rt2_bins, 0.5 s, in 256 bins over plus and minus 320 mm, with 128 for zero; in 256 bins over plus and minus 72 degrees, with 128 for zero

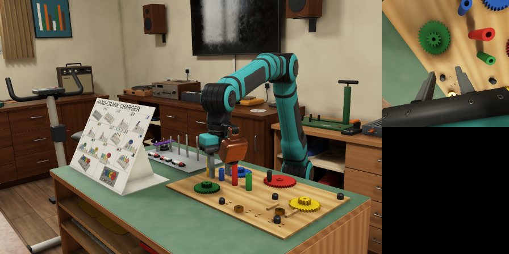R 816 286 84, 0 -1 -100, -97 23 0, 42. Camera 1467 1043 446, -58 -79 -22, -80 60 -4

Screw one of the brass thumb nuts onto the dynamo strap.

0 137 160 119 129 128 147 157
